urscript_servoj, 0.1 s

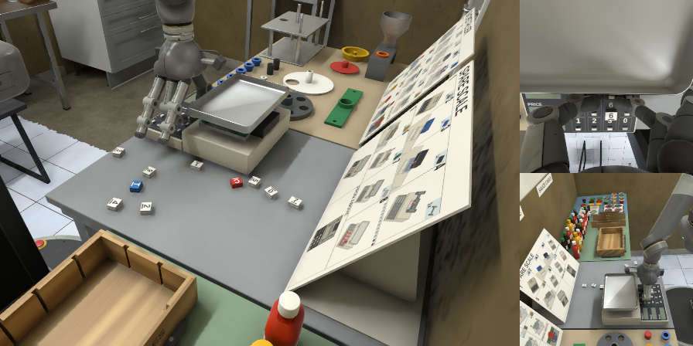R joints -72 32 -23 117 0 37 122, 377 368 50, 11 -4 -99, 5 -100 5, 20, tips 0 -22 157, 30 125 157, 0 21 160, -30 125 157. Torso joints 768. Camera 847 -178 470, -35 69 -63, 86 50 7
servoj([-1.2599, 0.5522, -0.3965, 2.0385, 0.0077, 0.6499, 2.1250])
rq_move(222)
set_thumb([0.000, -0.022, 0.157])
set_index([0.030, 0.125, 0.157])
set_middle([0.000, 0.021, 0.160])
set_ring([-0.030, 0.125, 0.157])
set_torso([0.768])

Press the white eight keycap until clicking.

servoj([-1.2509, 0.5776, -0.3869, 2.0348, 0.0224, 0.6300, 2.1252])
rq_move(221)
set_thumb([0.000, -0.023, 0.158])
